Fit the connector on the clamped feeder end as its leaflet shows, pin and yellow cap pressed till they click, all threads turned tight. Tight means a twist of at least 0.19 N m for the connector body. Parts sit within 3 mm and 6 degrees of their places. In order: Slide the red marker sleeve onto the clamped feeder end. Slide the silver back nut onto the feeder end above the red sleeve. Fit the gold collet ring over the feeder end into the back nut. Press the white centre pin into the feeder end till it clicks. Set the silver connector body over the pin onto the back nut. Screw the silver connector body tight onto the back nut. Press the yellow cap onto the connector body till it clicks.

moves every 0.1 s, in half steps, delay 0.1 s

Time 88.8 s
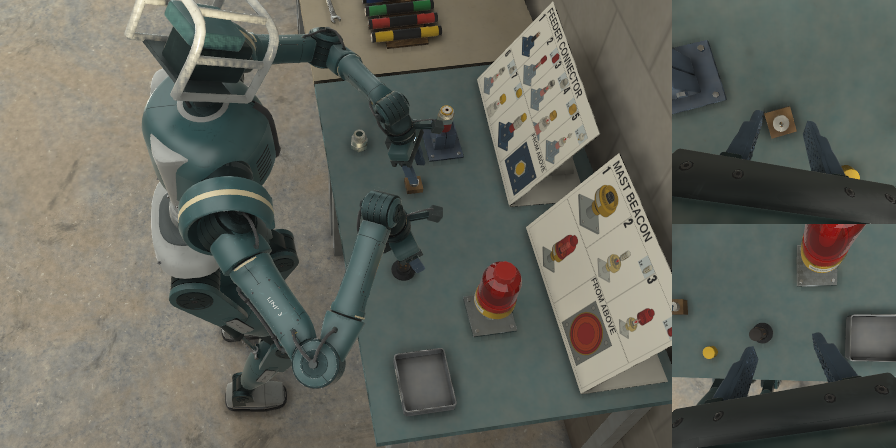C558 R535844447533594511533500406067e488827381 L547878527533594489468500405047e489842594

L498518501
L498532501
L498540501
L498536501
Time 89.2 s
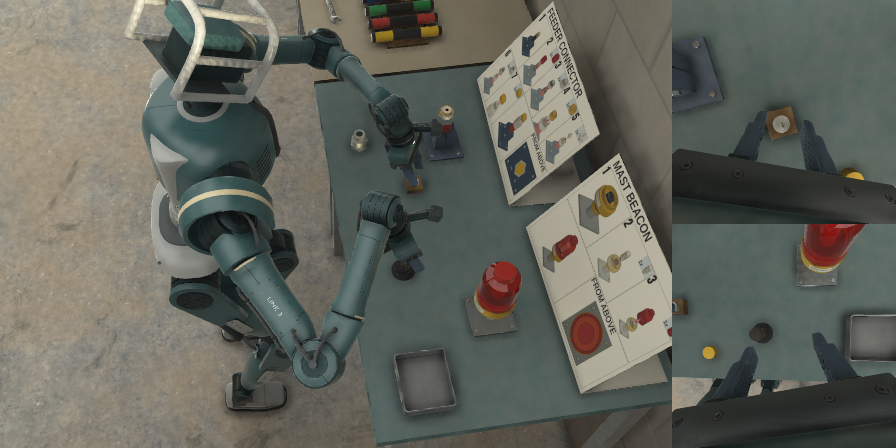C558 R535844447533594511533500406067e488827381 L547883527533594489468500405041e488844594

L501524502
L501512502
L500504500
hold
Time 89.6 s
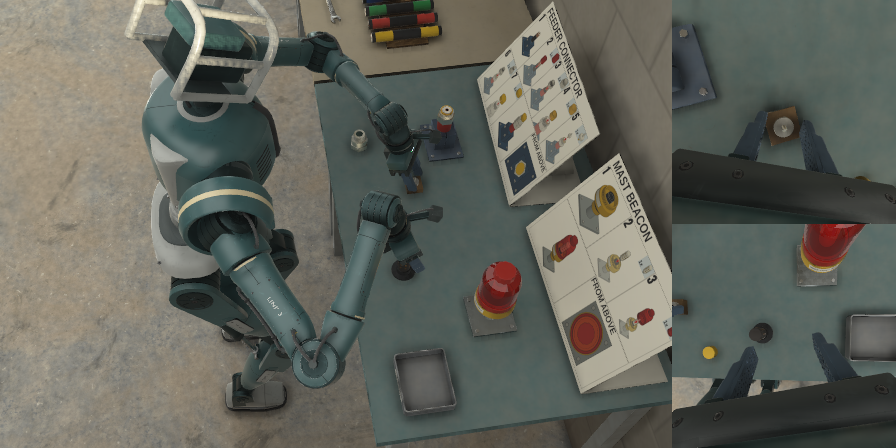C558 R535844447533594511533500406067e488827381 L547888528533594489468500405041e487846594

L499500498498500501470
hold
L500500500500500500500
hold
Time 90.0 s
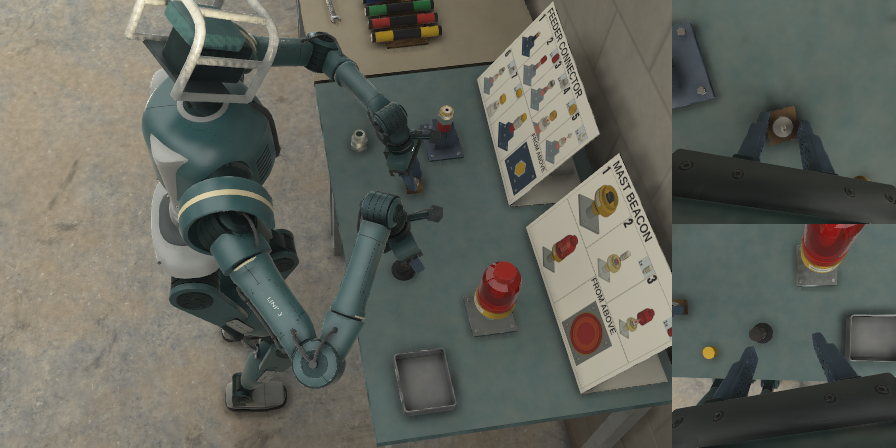C558 R535844447533594511533500406067e488827381 L547888527533594488468500405026e487846594

hold
hold
hold
hold
L500484500
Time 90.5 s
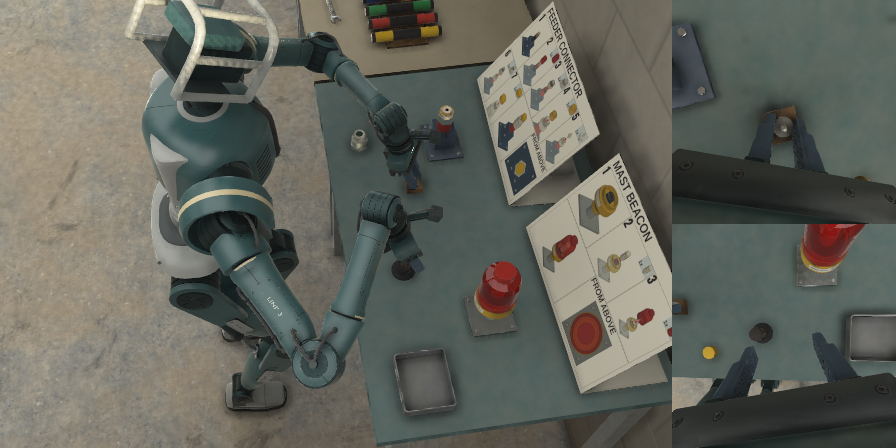C558 R535844447533594511533500406067e488827381 L547888528533594489468500405022e487846594

L501464502
L505434509500498500500
L508412521500496500500
L514406540500492500500
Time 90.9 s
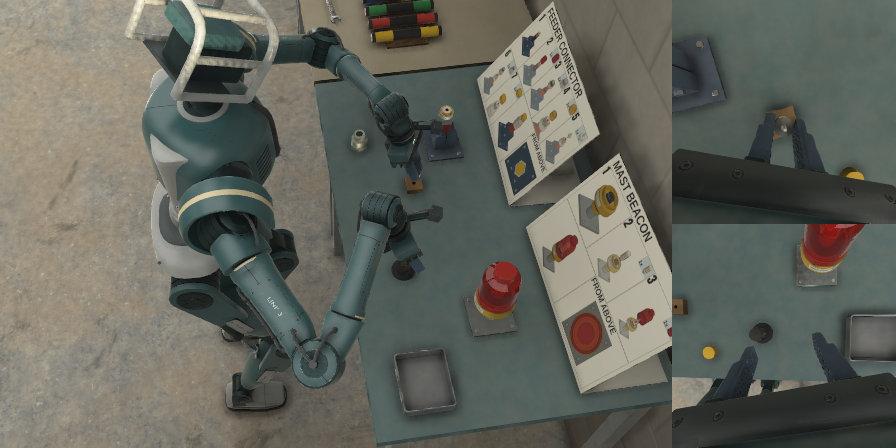C558 R535844447533594511533500406067e488827381 L548875529533594489469500405022e489840596

L522414560500490500500
L529428579502486501500
L535442590502482501500
L536448596500482500500
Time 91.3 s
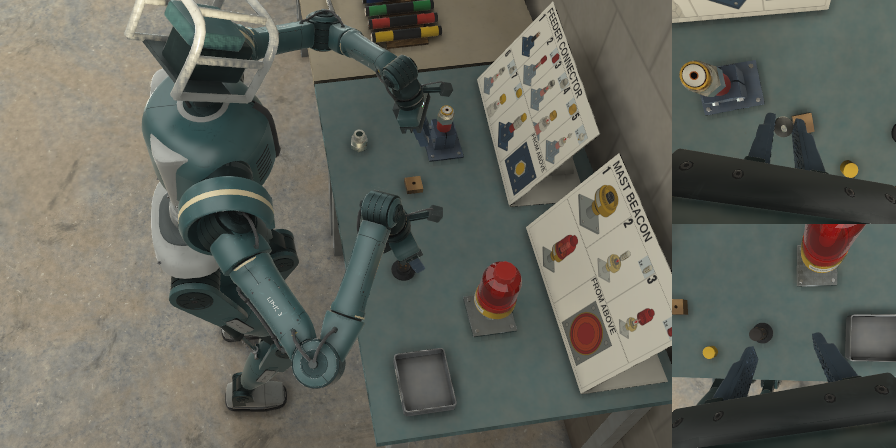C558 R535844447533594511533500406067e488827381 L553859545534594493479500402022e489832602

L536454596500482500500
L530466581500484500500
L522484560502488499500
L513508536502494499500
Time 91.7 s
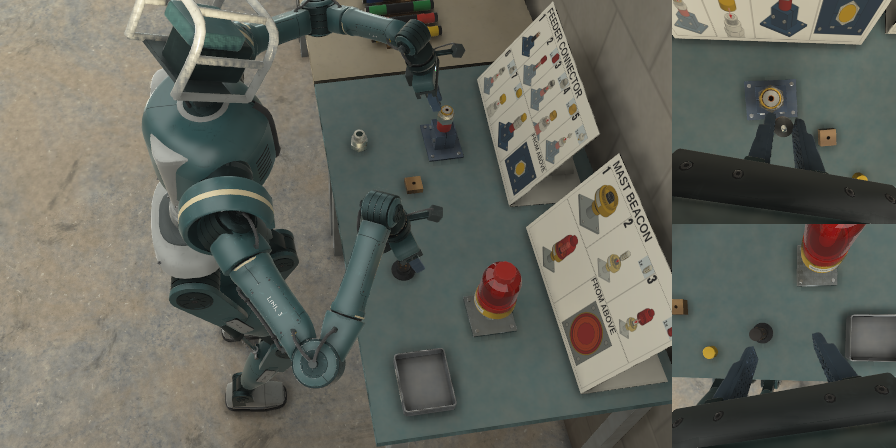C558 R535844447533594511533500406067e488827381 L559851562534594496490500401022e486827607

L507524517
L501522504500498500500
L500508500
hold
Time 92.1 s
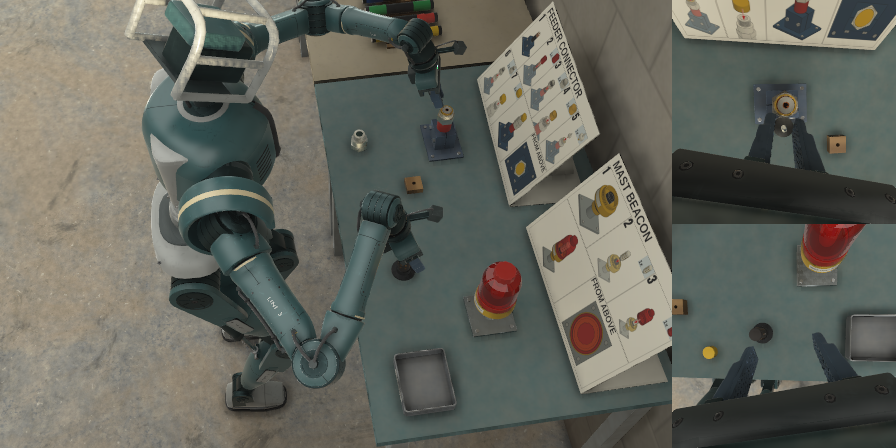C558 R535844447533594511533500406067e488827381 L560855564535594497491500400022e485828608

hold
L514500498
L528502496
L530504497498500501500
L524508497
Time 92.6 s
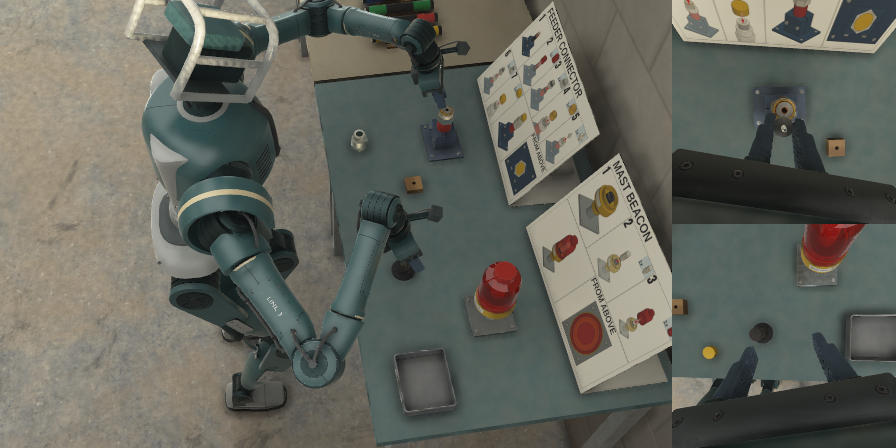C558 R535844447533594511533500406067e488827381 L564855563534594497491500400022e488828605

L515510500
L506510498
L500510500
L500510500
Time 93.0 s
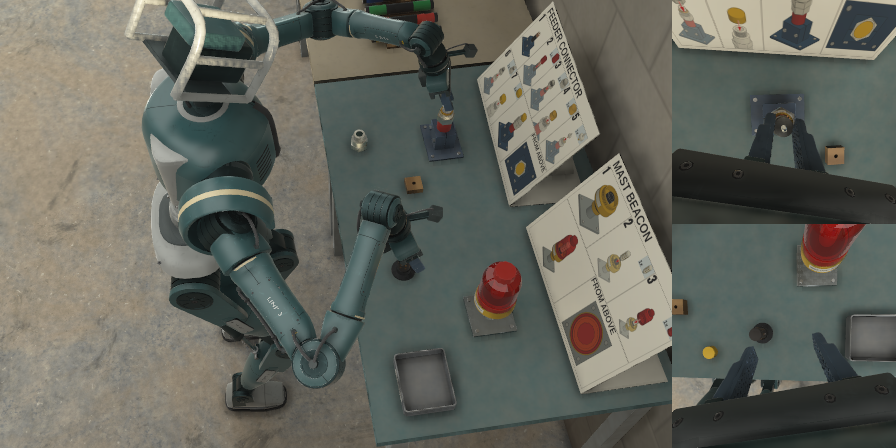C558 R535844447533594511533500406067e488827381 L566857563534594496491499400022e488828604

L500506500
hold
L500504500500500500500
hold
L500506500
L500514500
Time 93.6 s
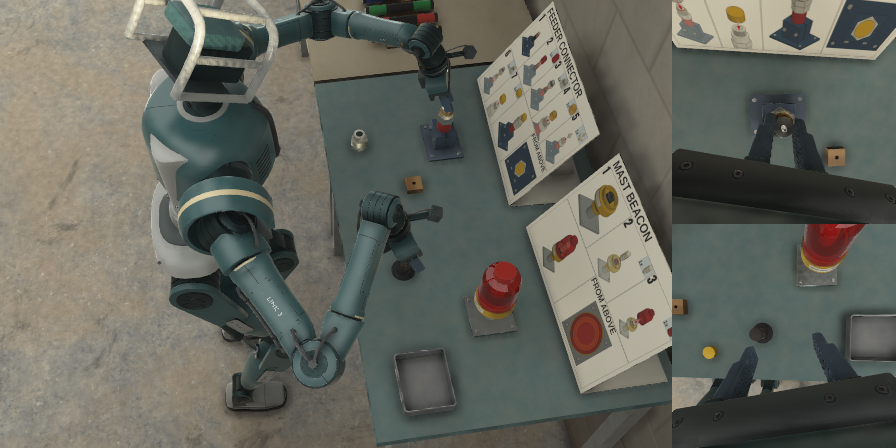C558 R535844447533594511533500406067e488827381 L566857563535594496491499400022e488829604

L498526501
L498534501
L499540498
L499542498
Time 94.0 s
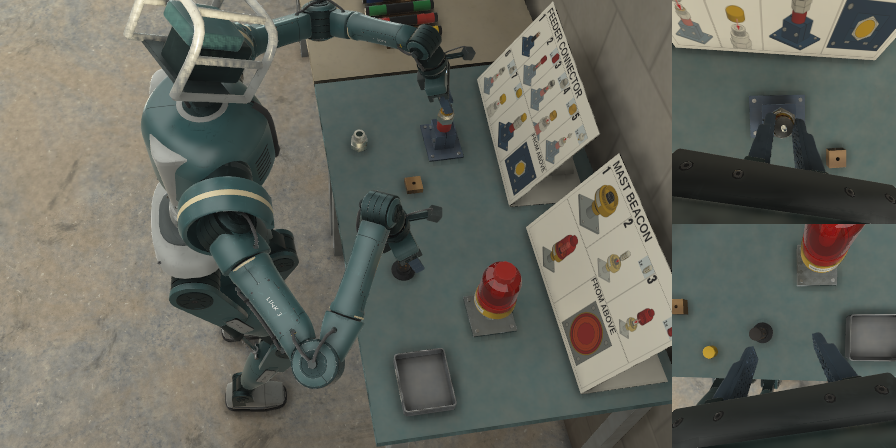C558 R535844447533594511533500406067e488827381 L566859563537593496491499400022e487830605

L500532500
L498524501
L498514501
L498506501
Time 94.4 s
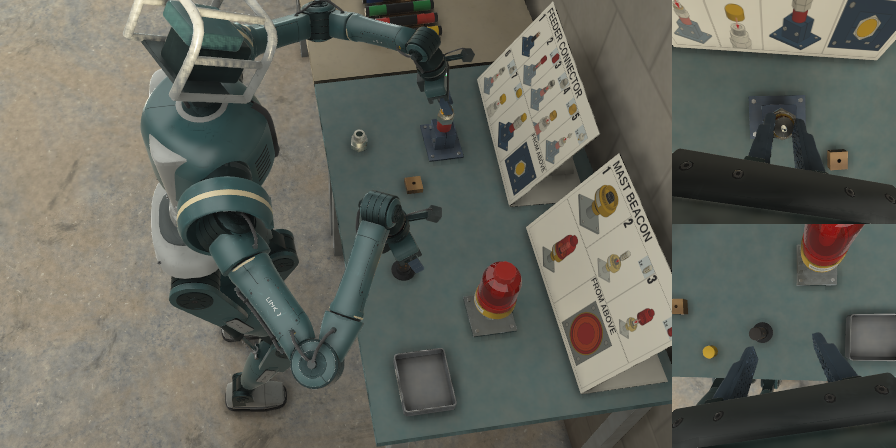C558 R535844447533594511533500406067e488827381 L567860563537593496492499400022e487830605

L500498500
L500496500
hold
hold
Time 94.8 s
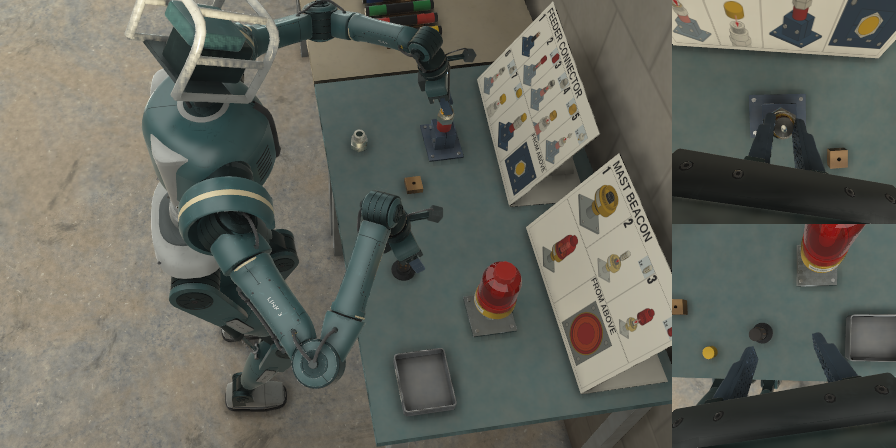C558 R535844447533594511533500406067e488827381 L567860563535594496491499400022e488830604

L500496500500500500513
hold
hold
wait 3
L498502499
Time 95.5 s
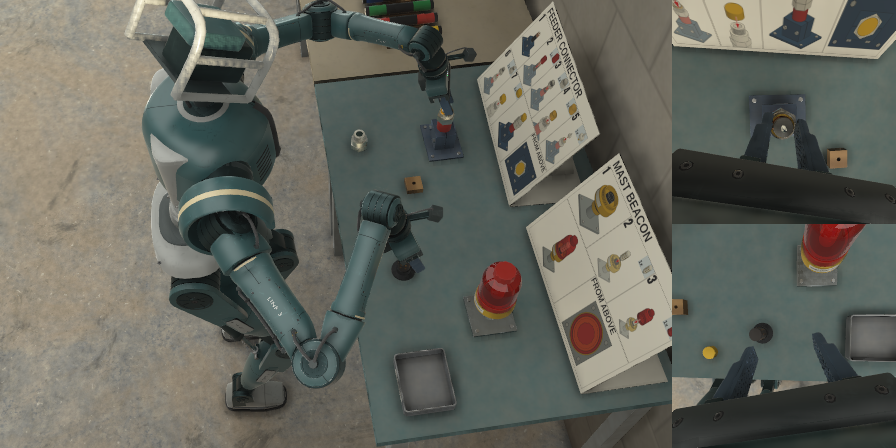C558 R535844447533594511533500406067e488827381 L567859563535594496491499400035e488829604

hold
hold
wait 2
L496486501
L488468501500500500535
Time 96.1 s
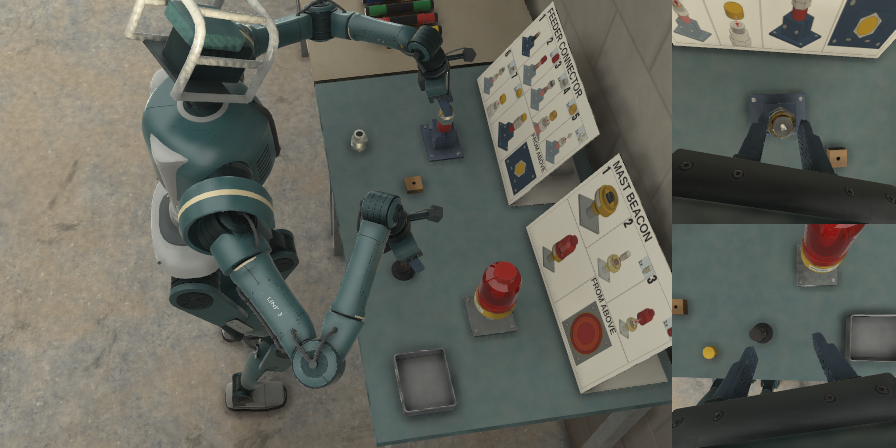C558 R535844447533594511533500406067e488827381 L566859563534594496491499400035e488829604

L471448502499496502500
L452444499499492504500
L426470497500484513500
L404502491497476520500
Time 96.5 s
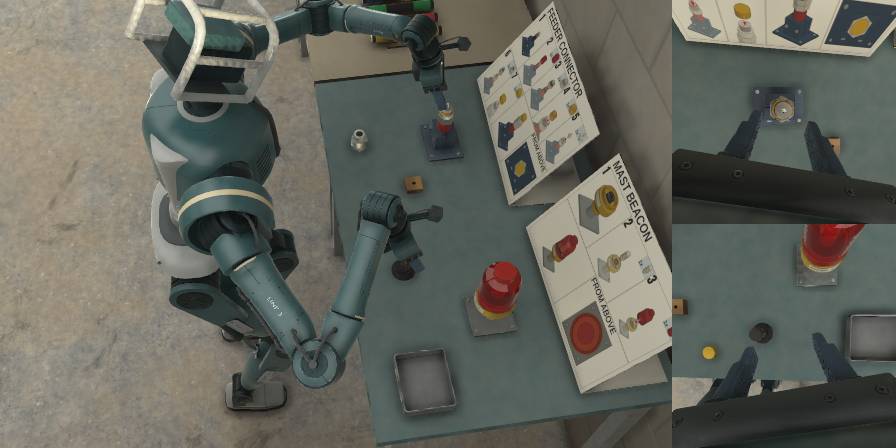C558 R535844447533594511533500406067e488827381 L558849563533595497496499400062e486826608

L390524488496472522500e471498529
L386532487496470522500e465482537
L384534488497470524500e465476537
L384536488497470524500e469484528
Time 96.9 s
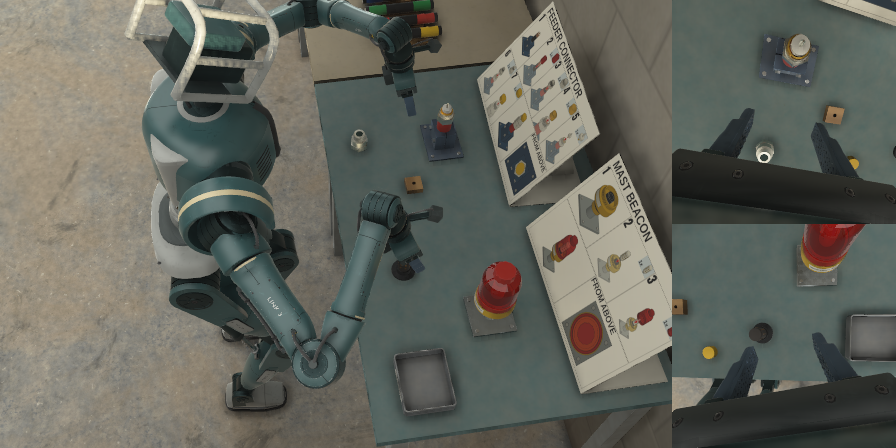C558 R535844447533594511533500406067e488827381 L536854561518598500517497401070e479824615

L394544487497472524500e469500524
L407554488498474521500e472516517
L431566491498482515500e472528512
L454572493496488509500
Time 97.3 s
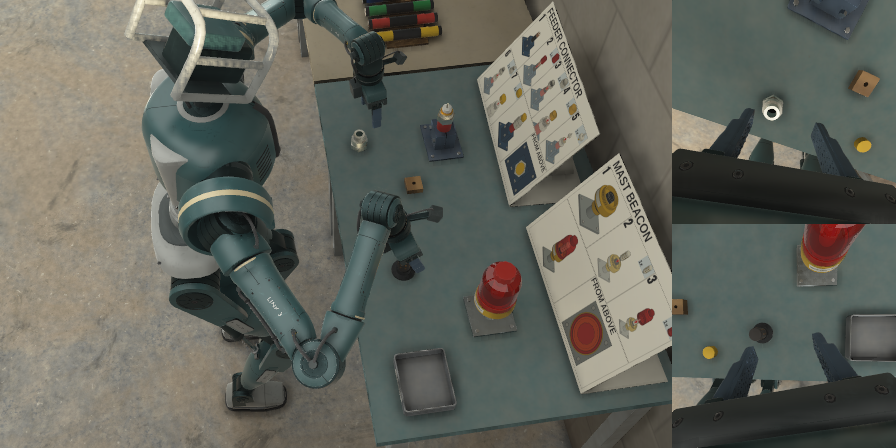C558 R535844447533594511533500406067e488827381 L513866558503600501537500407070e473826619

L476562497497494505500
L491546498
L498524499
L500508500
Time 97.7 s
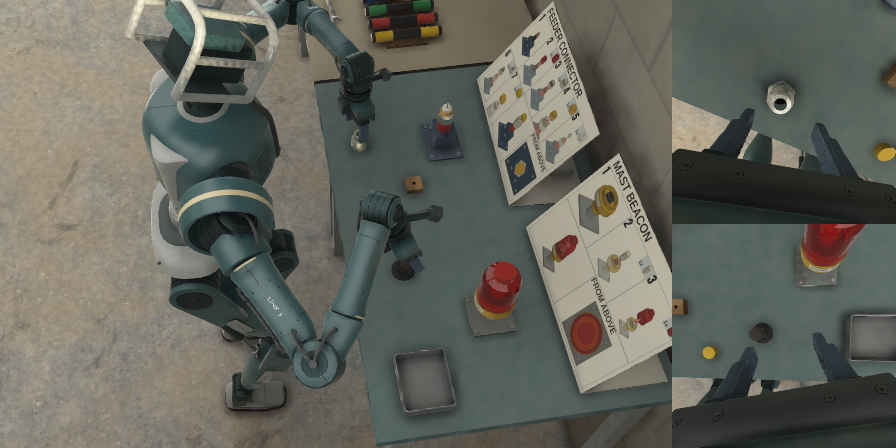C558 R535844447533594511533500406067e488827381 L510876558500600500539500408070e470830620

hold
hold
L504506507501496502488
L508514514501494502500
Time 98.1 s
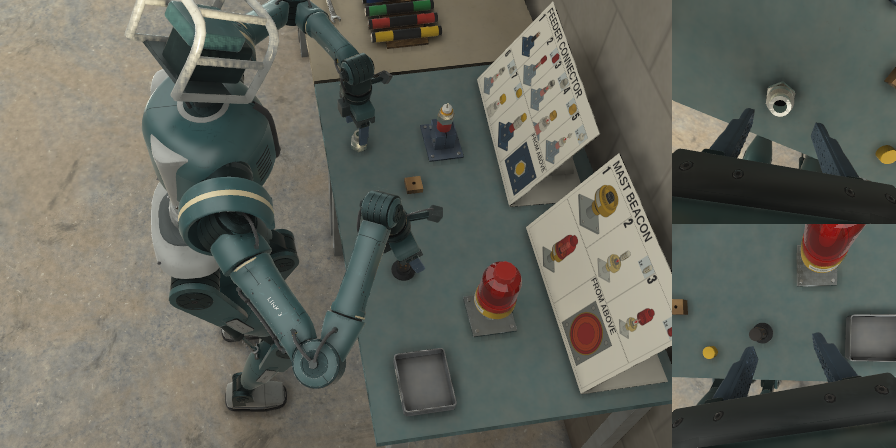C558 R535844447533594511533500406067e488827381 L510877558500600500540500408067e470830620

L508528514502494499500
L507540510502494499500
L504548505500496500500
L502548501
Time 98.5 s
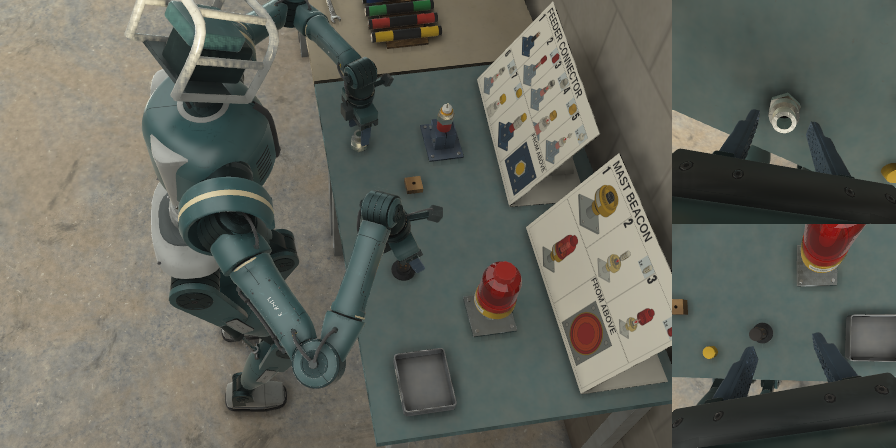C558 R535844447533594511533500406067e488827381 L512884561500600501544501410058e468833620

L500540500
L499528498
L499514498
L500504500
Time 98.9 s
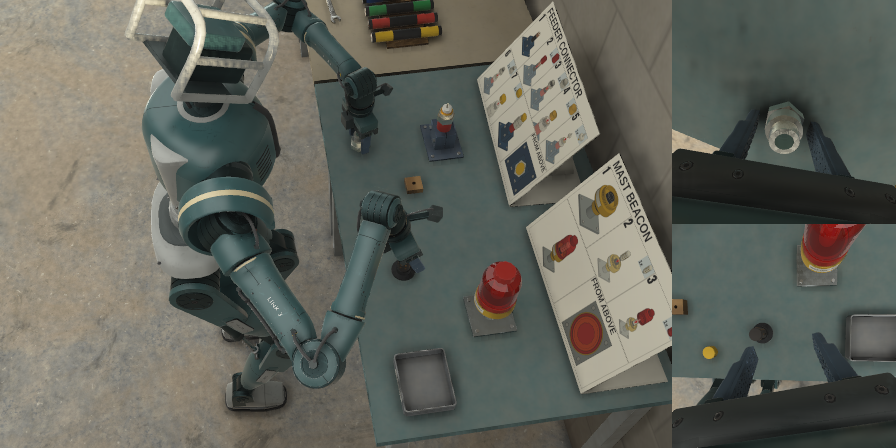C558 R535844447533594511533500406067e488827381 L512891561500600501544501410058e467835619

hold
L500500500500500500472
L500500500
hold
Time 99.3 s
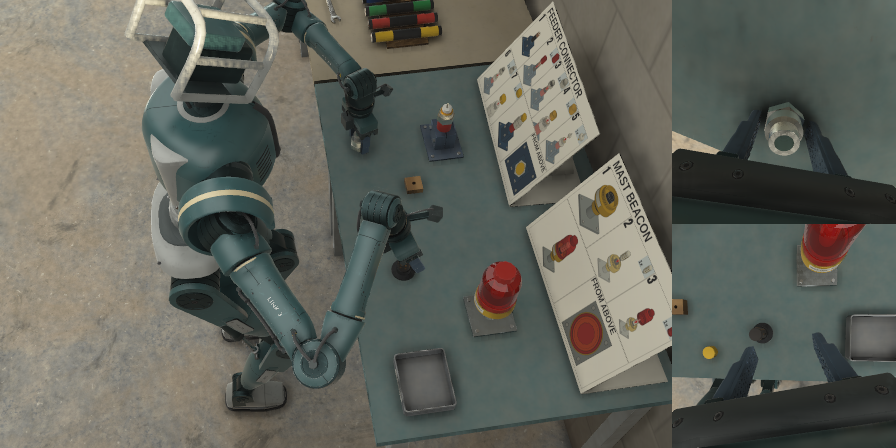C558 R535844447533594511533500406067e488827381 L512891561500600501544501410045e467835619

hold
hold
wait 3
R503502512504498499500 L500486500
R506504527507494494500 L502468501
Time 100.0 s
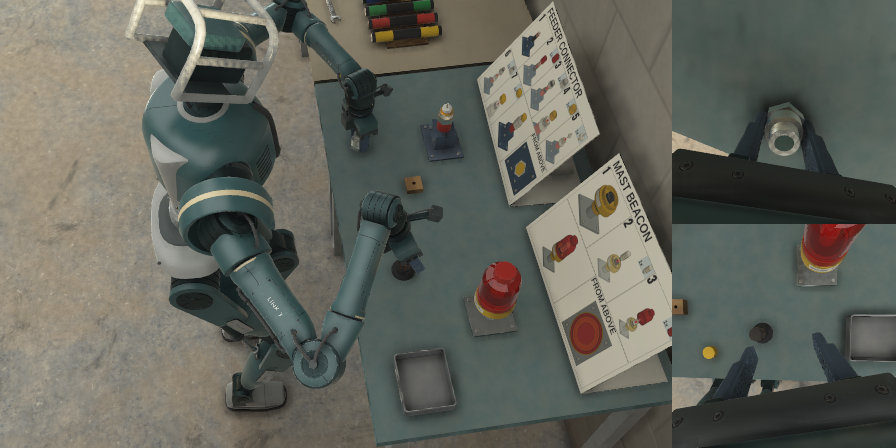C558 R535845448533594512534501406067e488827382 L512890561500600501544501410040e467835620

R513508550511490488500 L511440501500496500500
R516512570516484483500 L519418501500492500500
R520514584519480480500 L537410498500486500500
R521512588521480479500 L555414496500478500500
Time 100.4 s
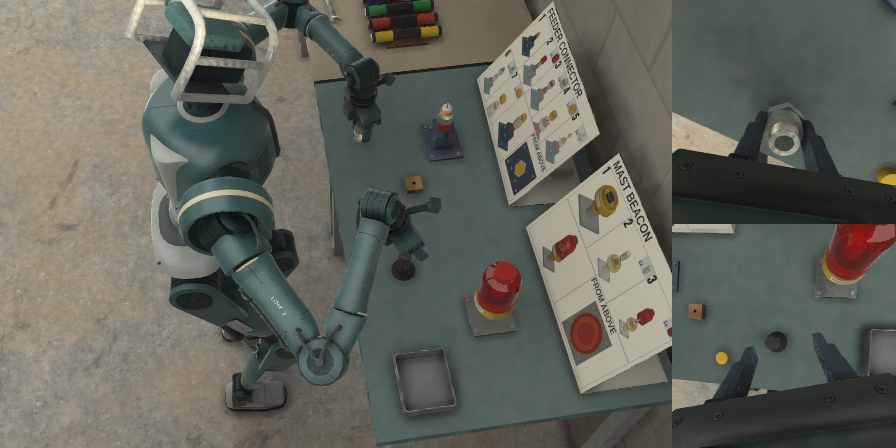C558 R539847461541587526544506410067e491833386 L516874561500600500549500413040e472830619

R520512590523480479500 L572428496501470502500
R520514590523480479500 L582440495501466502500e557462467
R518512589522480477500 L586450496500464500500e553452468
R518512589522480477500 L588454495501464498500e549448467
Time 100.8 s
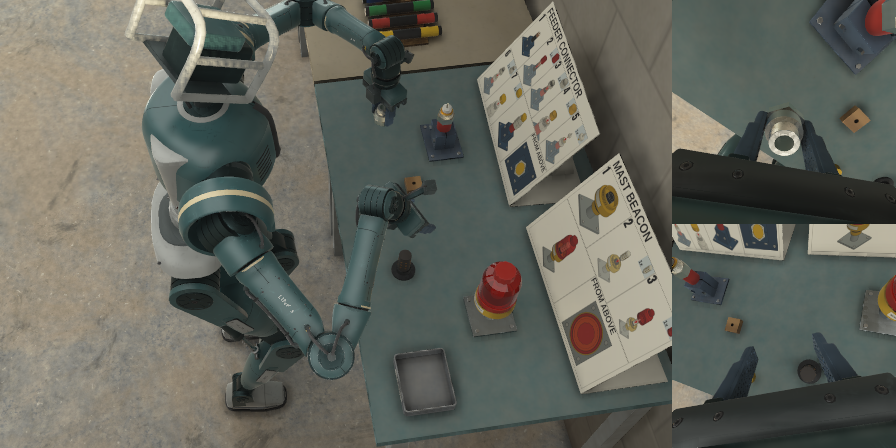C558 R543849478548577543556511418067e494841393 L530862560499600500566501425040e483822612

R518512589523480479500 L586456496502464499500e550452458
R518512589521480479500 L588454495500462500500e549456452
R518512589520480477500 L586456496500462500500e545466447
R516512589522478477500 L584458496501466498500
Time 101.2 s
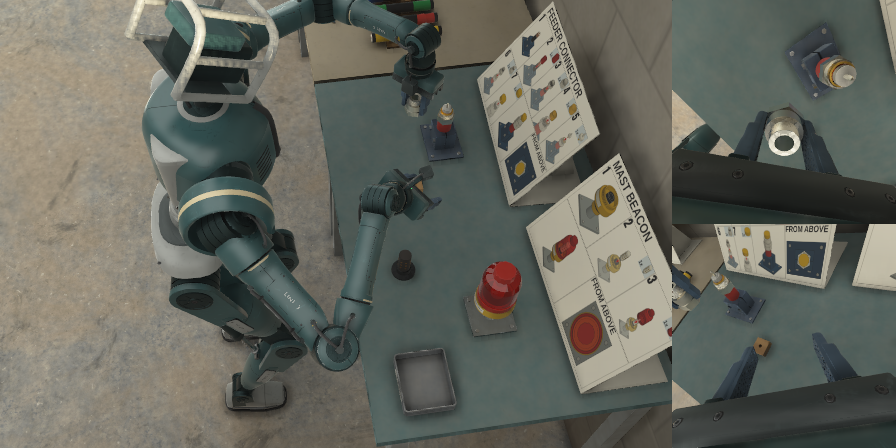C558 R548852499552558563571512430067e495850401 L551851559499600500586501449040e494813601

R516510589523478479500 L570474496501472498500
R517510587523480479500 L551492496499478498500
R515512587521480479500 L529514498500488500500
R513512588520480477500 L513524500500496500500
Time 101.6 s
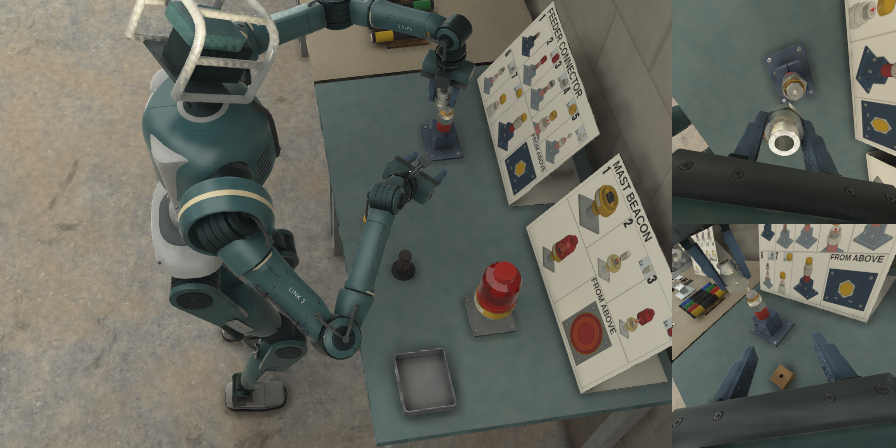C558 R552855516549541577581511442067e496857411 L562848558500600499593500463040e499810592

R513512588522480477500 L502518501
R513512586523478479500 L500506500
R514516585519480480500e534484546
R516524583518482482500 L499500498
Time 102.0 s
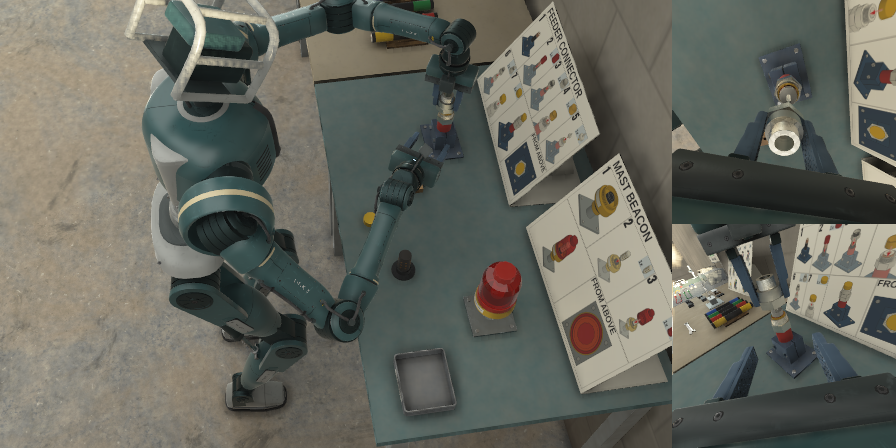C558 R555857534542520589590505456067e500858422 L563851558500600500593500464040e499811592

R516538575513486486500
R517544560508492491500
R514540540
R511528522501500498500
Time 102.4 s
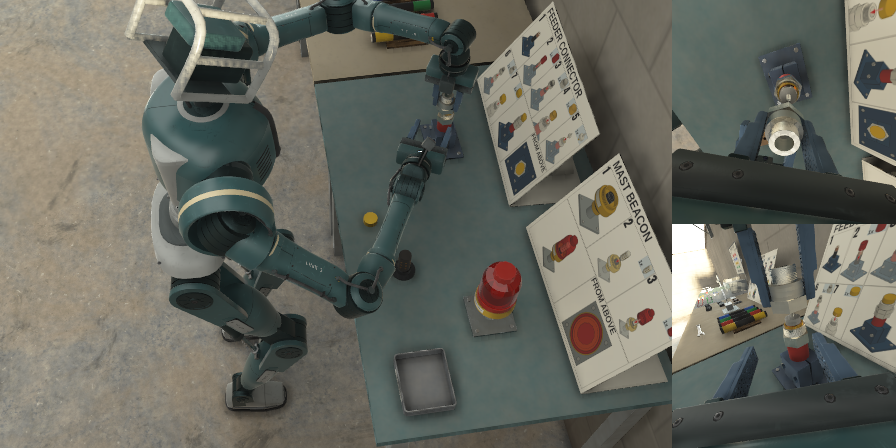C558 R559865549536509593593500464067e509851432 L563851558500600500593500464040e499811592

R505516511
R503504503500500500500
hold
hold
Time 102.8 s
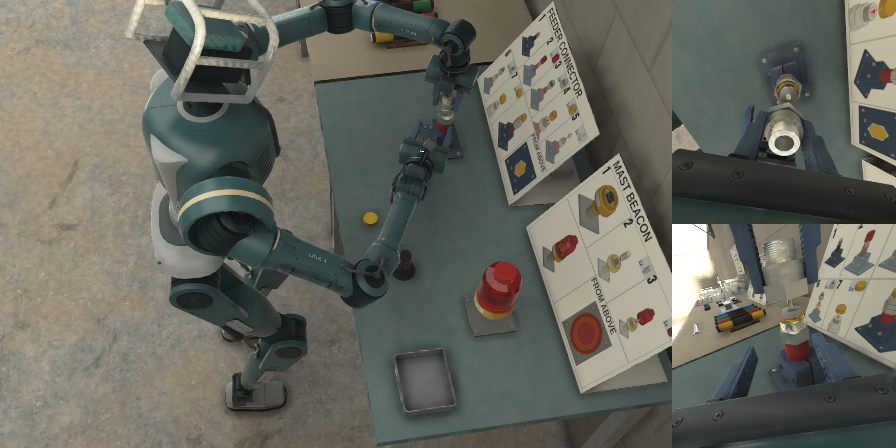C558 R560868551536509593593500464067e510850434 L563851558500600500593500464040e499811592

R506504507500496500500 L503502512
R516506512500492500489 L509506522501500498500
R525504516498492501500 L510518528
R526506519498492501500 L509528524
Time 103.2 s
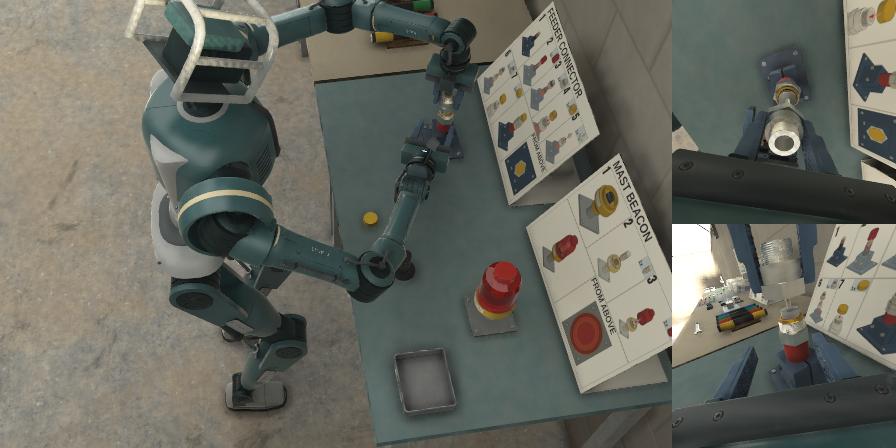C558 R562868553533508594594500467062e516839438 L564852561501600500593499464040e499812593

R522504525 L506528515
R517504528500496500500 L502526506
R510504528 L500520500
R509500522 L499512498
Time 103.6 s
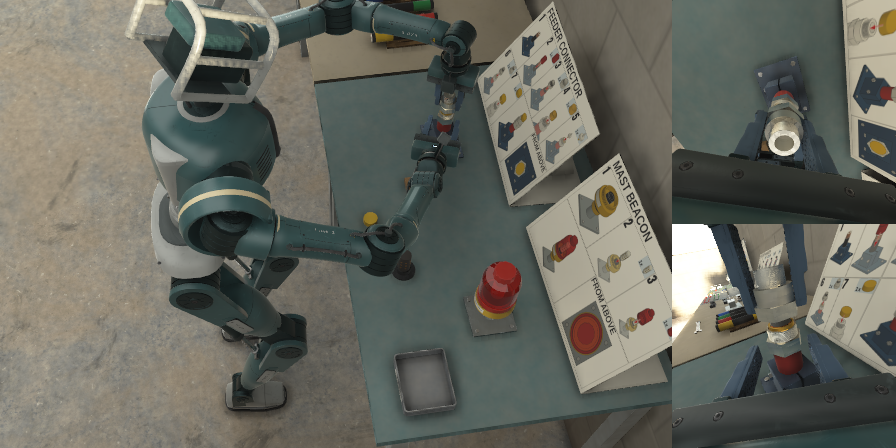C558 R567869558529508595596500471056e518833448 L565858563501600500593500464040e498815594

R504502513 L499510498
L499512498
L500512500
L500510500
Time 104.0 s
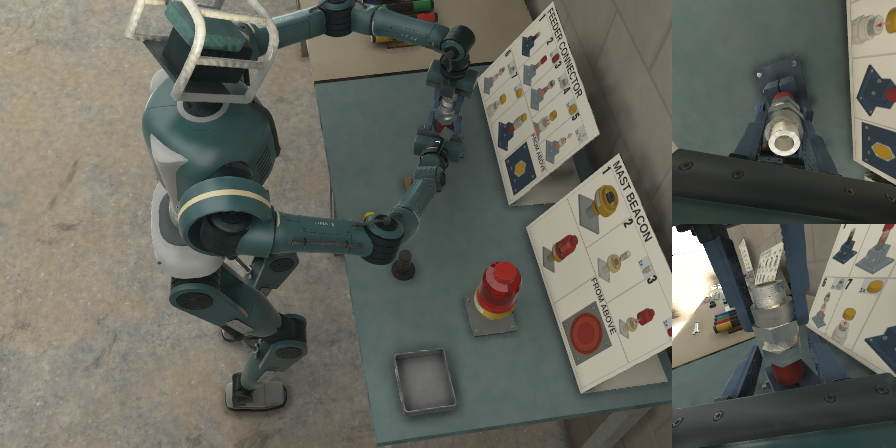C558 R567869561529508595596500471056e518833450 L565860563501600500593499464040e498816594

hold
hold
R498500501500506500470
R498500501500510500500
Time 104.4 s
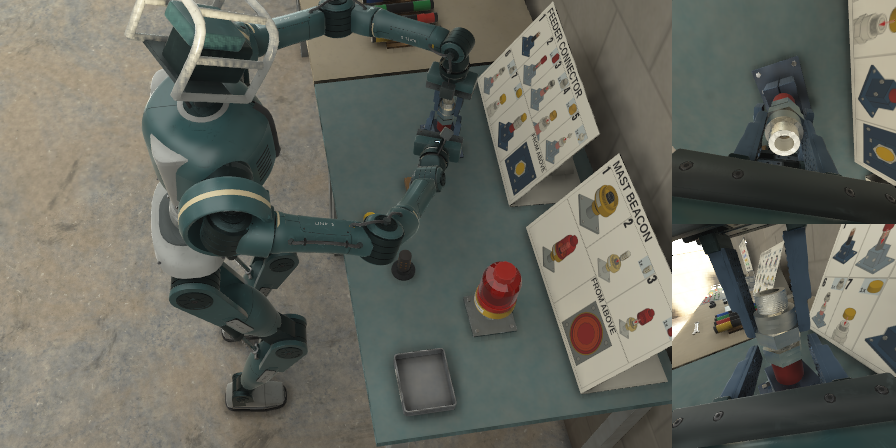C558 R567869561530508595595500470056e518834449 L565861563501600500593499464040e498816594

hold
hold
L500500500
hold
